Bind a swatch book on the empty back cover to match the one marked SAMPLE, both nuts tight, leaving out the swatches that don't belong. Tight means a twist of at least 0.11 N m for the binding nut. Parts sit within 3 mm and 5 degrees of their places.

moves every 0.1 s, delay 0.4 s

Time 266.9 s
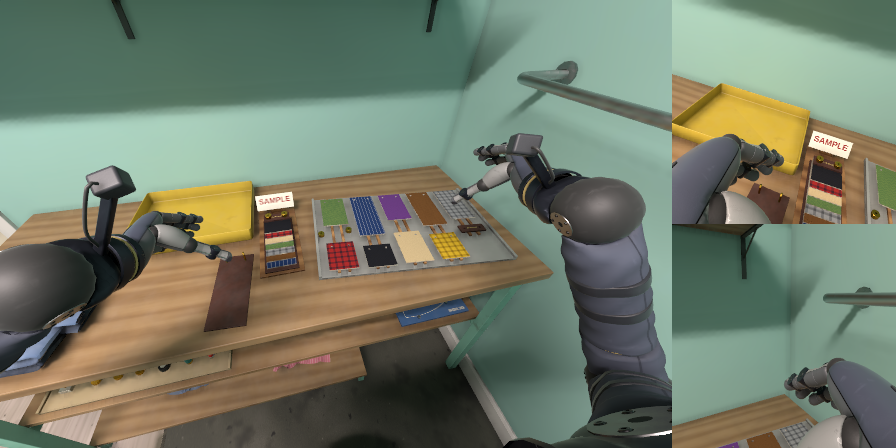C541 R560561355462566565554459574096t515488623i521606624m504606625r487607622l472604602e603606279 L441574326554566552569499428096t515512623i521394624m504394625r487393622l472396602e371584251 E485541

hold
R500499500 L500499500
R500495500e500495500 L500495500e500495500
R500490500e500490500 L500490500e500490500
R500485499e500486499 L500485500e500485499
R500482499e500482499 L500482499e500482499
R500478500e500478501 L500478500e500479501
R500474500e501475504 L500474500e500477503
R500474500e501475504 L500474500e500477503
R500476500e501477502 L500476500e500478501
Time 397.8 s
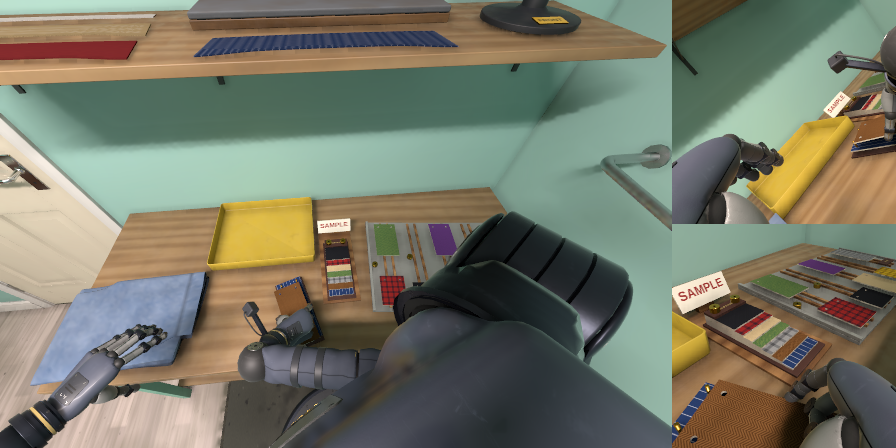C552 R466683313477583552591500541050t516503625i515592626m506545563r490543556l478542550e530631267 L396649274522587544460550423096t515512623i521394624m504394625r487393622l472396602e400606164 E458552

R499502506500501500500
R500502501
R500503500
R500504500
R500505500
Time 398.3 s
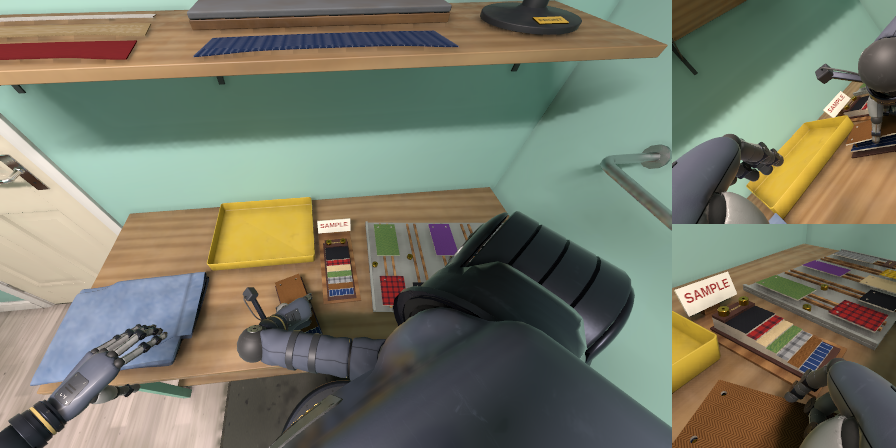C552 R464685321480584551592499539050t516503625i515592626m506545563r490543556l478542550e527631270 L396649274522587544460550423096t515512623i521394624m504394625r487393622l472396602e400606164 E458552

R500505500
R500505500e500500505
R500505500e500500507
Re500500505
hold
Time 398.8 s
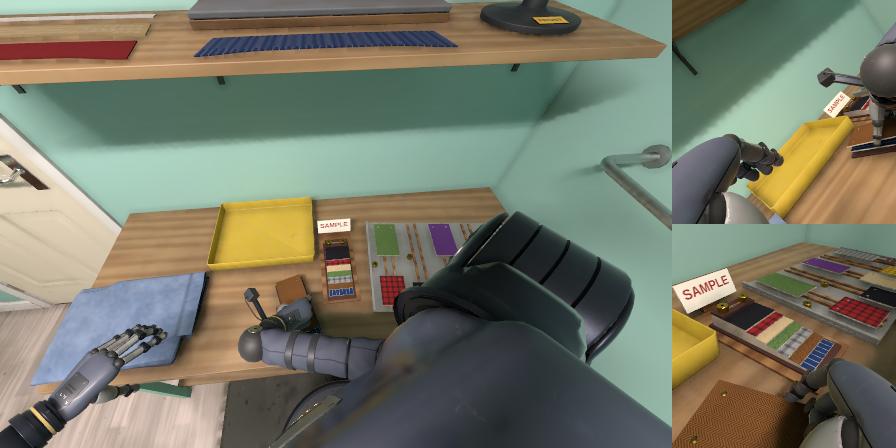C552 R464687321480583551592499538050t516503625i515592626m506545563r490543556l478542550e526631271 L396649274522587544460550423096t515512623i521394624m504394625r487393622l472396602e400606164 E458552

hold
hold
hold
hold
hold
hold
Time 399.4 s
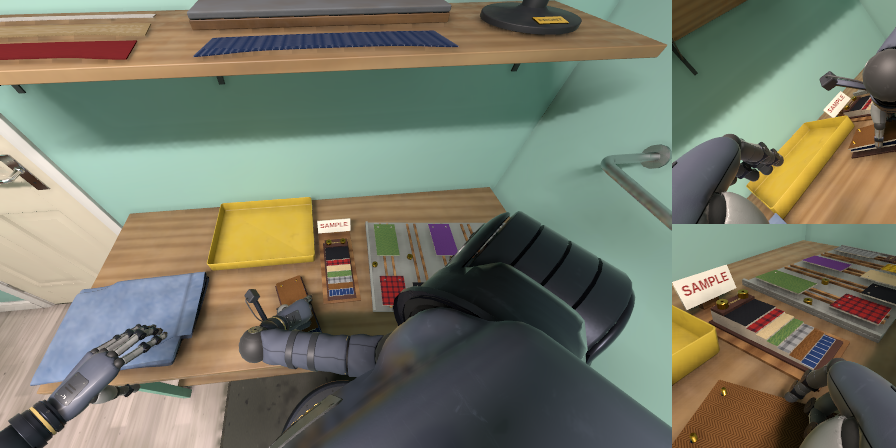C552 R464688321480583551592499538050t516503625i515592626m506545563r490543556l478542550e526631273 L396649274522587544460550423096t515512623i521394624m504394625r487393622l472396602e400606164 E458552

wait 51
Rt502527498r500501500
hold
hold
hold
hold
hold
hold
R500503500
R500506500
R500507500
R500507500t501520499i501479500
Rt500507500i500493500
Rt500499500i500501500
Rt500498500i500502500
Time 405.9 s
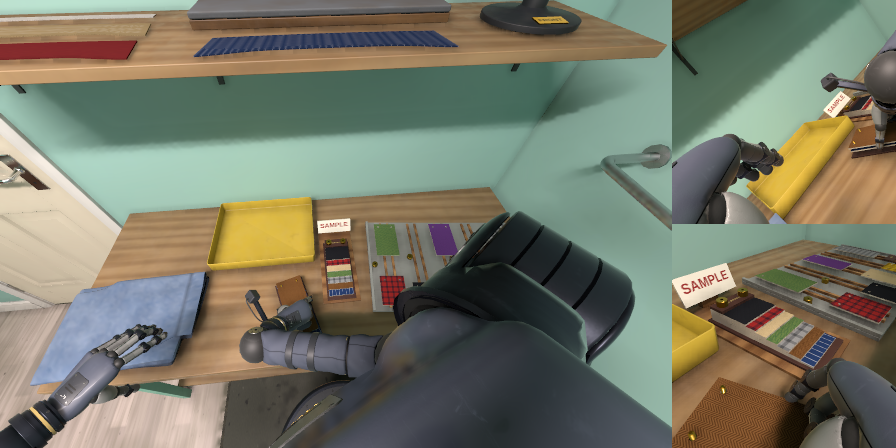C552 R464690321480583551592499538050t516503625i515592626m506545563r490543556l478542551e526631273 L396649274522587544460550423096t515512623i521394624m504394625r487393622l472396602e400606164 E458552

Rt500497500i500503500
Rt500496500i500504500
Rt500491500i501507499m500499505r500498503l500499504
Rt499493500i500505500m500498507r500499503l500499503
Rm500498508r500498506l501498505
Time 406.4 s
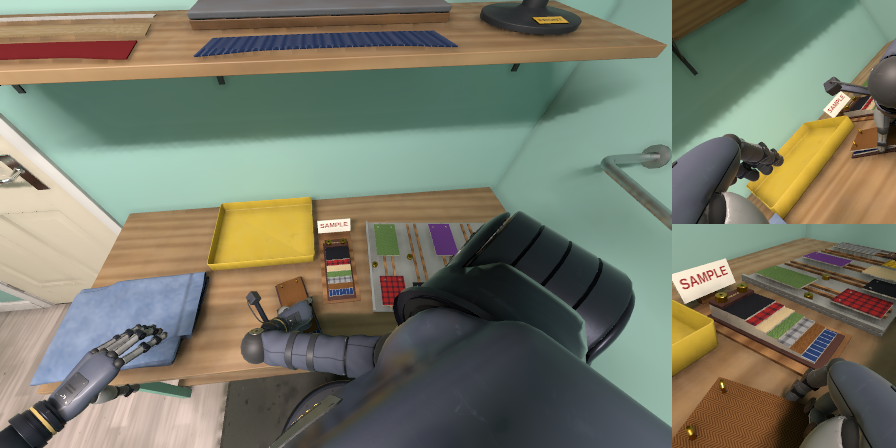C552 R464691321480583551592499538054t516501624i515594626m506545563r490543556l478542551e525631273 L396649274522587544460550423096t515512623i521394624m504394625r487393622l472396602e400606164 E458552

Rt499499500m500500506r500499504l500499502
R501499500l500500502
R501492500m500501502r500500502l500500502
R502482500t500503500i500497500r500499504l501499504
R509470503t500507502i500491502l501499503
